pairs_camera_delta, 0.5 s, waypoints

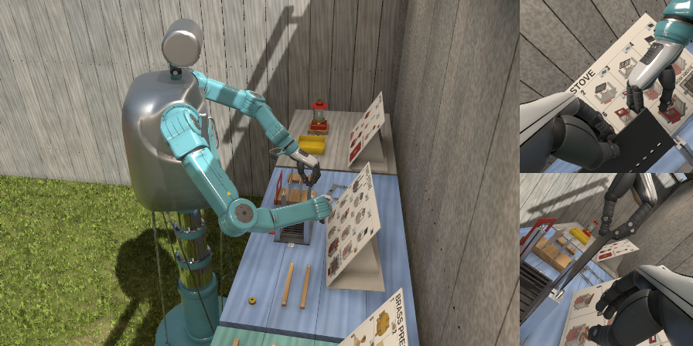R 234 160 1583, 15 65 74, 34 -74 58, 20, tips 15 29 125, 23 65 126, 6 64 126. L 186 37 1632, 13 89 43, -95 0 30, 0, tips 15 -42 124, 22 -53 125, 6 -52 124. Base. Camera 1073, -3 -87 -50

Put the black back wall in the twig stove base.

R: position x=+0 y=+0 z=+0 grip=+1 thumb thumb_x=+0 thumb_y=-1 thumb_z=+0 index index_x=+0 index_y=+0 index_z=+0 | L: position x=-1 y=+11 z=+6 thumb thumb_x=+5 thumb_y=-37 thumb_z=-22 index index_x=-4 index_y=+20 index_z=-10 middle middle_x=-2 middle_y=+19 middle_z=-12 | base forward=+0 left=+0 turn_left=+0.0
